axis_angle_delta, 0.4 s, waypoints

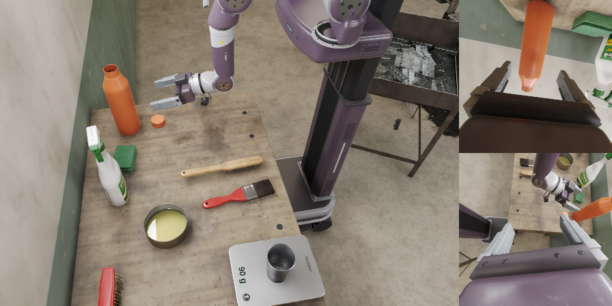R 338 -92 340, 11 67 -73, 93 19 31, 94. L 580 101 159, 95 -15 -28, 16 99 -1, 94. Camera 507 983 882, -12 -63 -76, -98 18 0

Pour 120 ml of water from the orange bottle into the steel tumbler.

right position: 0.0 0.0 0.0
left position: 2.1 -1.1 -0.5; rotation: -0.11 -0.67 -0.73 1.4
